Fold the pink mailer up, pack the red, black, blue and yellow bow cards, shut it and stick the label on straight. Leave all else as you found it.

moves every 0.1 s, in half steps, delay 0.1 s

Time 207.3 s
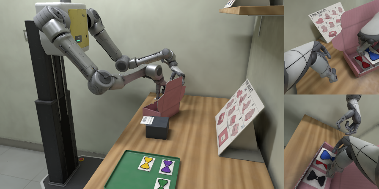C520 R533631588499600499563501578029t515519622i517581624m507549568r489546561e450580513 L558623619480595476422500563025t515478622i517421623m507453580r489457572e464589657

hold
R497498496503500499500
hold
R499500497
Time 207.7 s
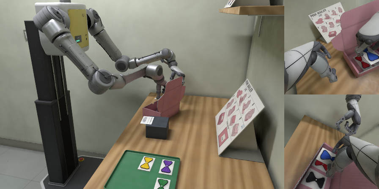C520 R533631588500600500563500578029t515519622i517581624m507549568r489546561e450580513 L558623619480595476422500563025t515478622i517421623m507453580r489457572e464589657

hold
hold
hold
R495496496
R495498496
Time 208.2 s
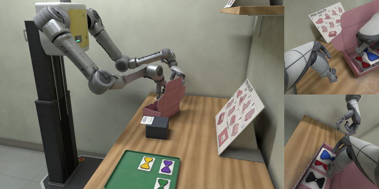C520 R533631587500600500563500578029t515519622i517581624m507549568r489546561e450580513 L558623619480595476422500563025t515478622i517421623m507453580r489457572e464589657

hold
hold
hold
R504530495
R510564493
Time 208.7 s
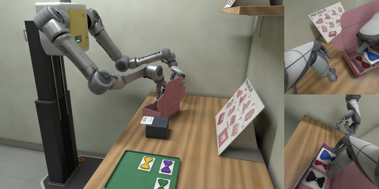C520 R533632587500600500563500578029t515519622i517581624m507549568r489546561e450580513 L558623619480595476422500563025t515478622i517421623m507453580r489457572e464589657

R507584494
R503582499
R498562499
R496538500
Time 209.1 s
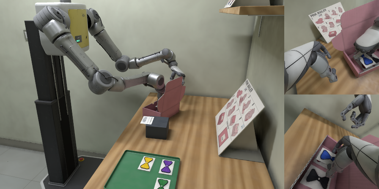C520 R535648586499600500563500578029t515519622i517581624m507549568r489546561e449582519 L558623619480595476422500563025t515478622i517421623m507453580r489457572e464589657

R496520498
R498512499t501510498i501490497
R498504499t500503499i500497499
Rt500500501i500501500
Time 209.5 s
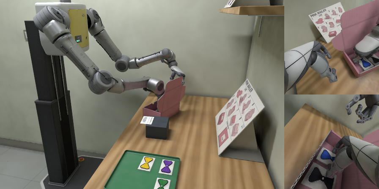C520 R535653587500600500563500578029t515519622i517581624m507549568r489546561e449583520 L558623619480595476422500563025t515478622i517421623m507453580r489457572e464589657

Rt500499501
Rt500498502i500501500
Ri500503501m500499504r500499503
Rt500499500m500499506r500499506
